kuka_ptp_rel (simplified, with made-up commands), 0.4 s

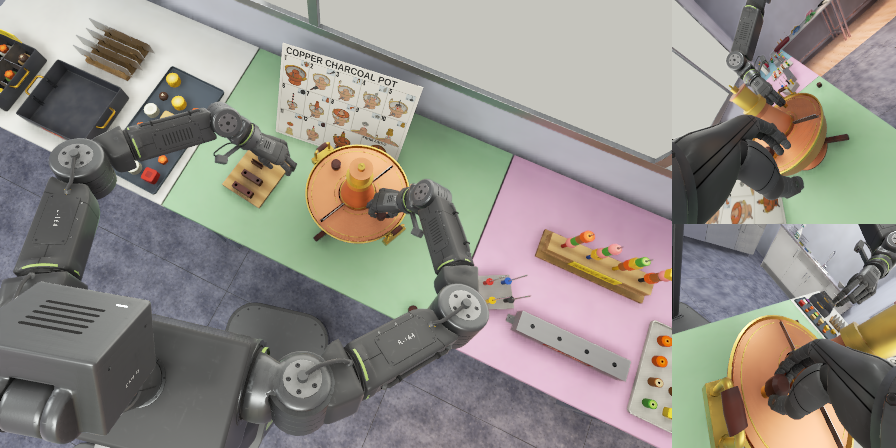R joints 60 56 -83 73 118 -60 -87, 501 -296 190, 0 -2 -100, 5 100 -2, 19, tips 12 22 104, 20 55 105, 5 54 105, -8 34 54, -18 33 49. L joints 77 22 -97 70 121 -49 -65, 543 -10 263, -1 -9 -100, 8 99 -9, 37, tips 13 -15 104, 20 -64 105, 6 -65 105, -8 -33 55, -18 -33 50. Torso joints 903. Base. Camera 173 -245 1228, 26 6 -96, 22 -98 0

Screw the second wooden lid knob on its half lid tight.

R: PTP_REL {A1 2.85, A2 7.22, A3 -9.24, A4 16.85, A5 -35.75, A6 24.23, A7 64.97}
R: GRIP(3.8)
R: SET_thumb({thumb_x 0.5, thumb_y 1.1, thumb_z -0.5})
R: SET_index({index_x 0.1, index_y -2.3, index_z -0.4})
R: SET_middle({middle_x 0.0, middle_y -1.6, middle_z -0.6})
R: SET_ring({ring_x 0.0, ring_y -0.1, ring_z -2.4})
R: SET_little({little_x 0.7, little_y 0.0, little_z -1.9})
L: PTP_REL {A1 -0.10, A2 -0.24, A3 0.09, A4 -0.54, A5 0.14, A6 -0.22, A7 -0.27}
L: GRIP(36.9)
